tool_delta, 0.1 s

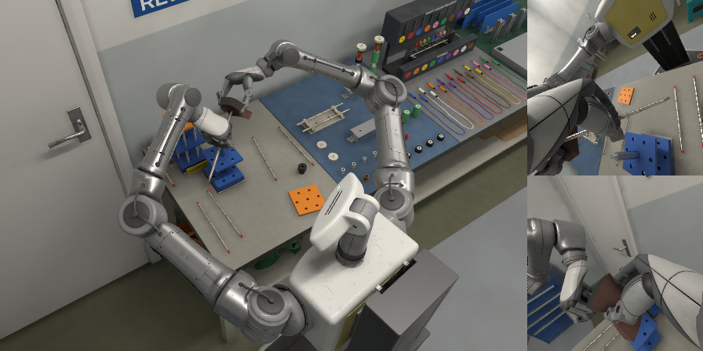R -90 1023 1091, -26 56 -79, -95 0 32, 37, tips 13 19 135, 25 73 136, 7 71 136, -11 71 132. L -122 1102 1004, 9 96 26, -95 1 32, 0, tips 18 -42 121, 20 -59 122, 7 -49 67, -11 -47 60. Base. Camera 1362, 1 78 63, 100 -1 0

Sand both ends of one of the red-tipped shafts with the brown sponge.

R500491499500500500485t501509500i500497499m500497499r500497499 L500499499500500500501t501478489i505521485m500500500r500500499 B500500500
